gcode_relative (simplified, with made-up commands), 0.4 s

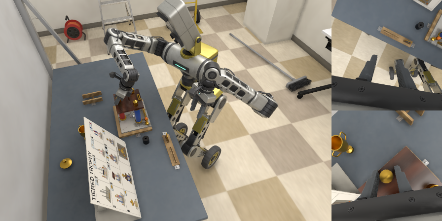R 454 -147 171, 24 -42 -87, -86 -50 0, 34. L 333 288 293, 28 -9 -95, -29 -96 0, 42. Base. Camera 943 733 1106, -47 -49 -73, -69 72 -4

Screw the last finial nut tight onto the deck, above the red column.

T1 G91 G1 X0.0 Y0.9 Z-1.7 A10.6 B6.3 C0.5 S34.2
